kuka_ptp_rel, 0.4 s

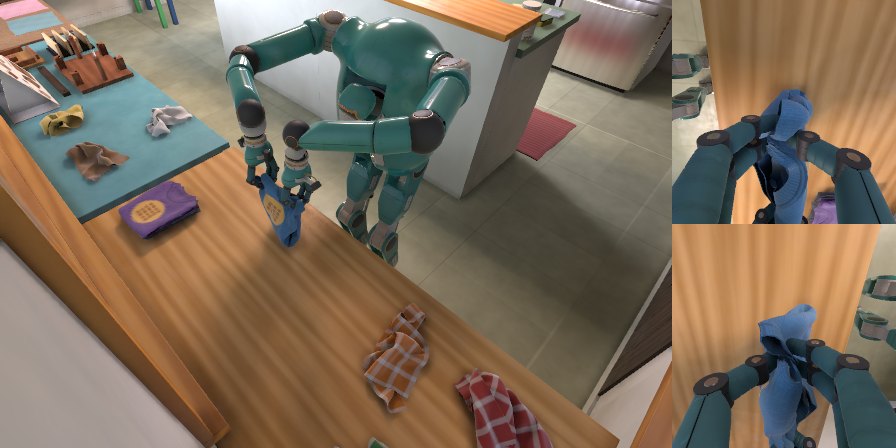R joints 88 34 -69 80 -94 88 57, 507 -34 948, 3 6 -100, -99 -10 -3, 3, tips 0 -11 143, 12 9 144, -12 11 145. L joints 96 48 -86 93 -85 74 65, 497 100 952, 8 -5 -100, 100 3 8, 1, tips 0 8 142, 12 -11 145, -12 -10 145. Torso joints 486. Base. Camera 973 759 1761, -46 -48 -74, -72 70 0

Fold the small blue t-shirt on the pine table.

R: GRIP(0.0)
L: GRIP(0.0)
